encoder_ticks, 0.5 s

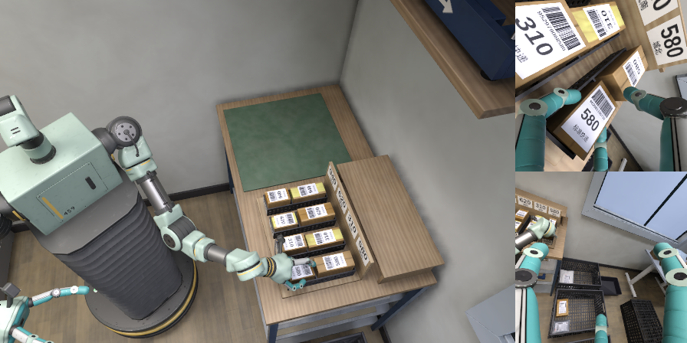R joints 73 56 -27 132 -128 88 -80, 484 -183 483, 73 59 -35, 61 -79 -5, 142, tips 0 -82 147, 71 41 147, -71 41 147. L joints 45 -9 20 71 100 85 16, 678 389 95, 40 66 -64, 33 54 77, 62, tips 0 42 147, 31 -20 146, -32 -19 146. Torso joints 384. Base. Camera 883 -16 1317, -40 39 -83, 70 71 -1
2881,2686,1745,3551,595,3049,1133,142,0,-82,147,71,41,147,-71,41,147,2564,1942,2280,2853,3190,3020,2231,62,0,42,147,31,-20,146,-32,-19,146,384,0,0,2048

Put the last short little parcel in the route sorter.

2881,2686,1744,3551,594,3050,1133,142,0,-82,147,71,41,147,-71,41,147,2562,1942,2280,2852,3192,3017,2234,50,0,48,146,10,-23,139,-9,-22,138,384,0,0,2048
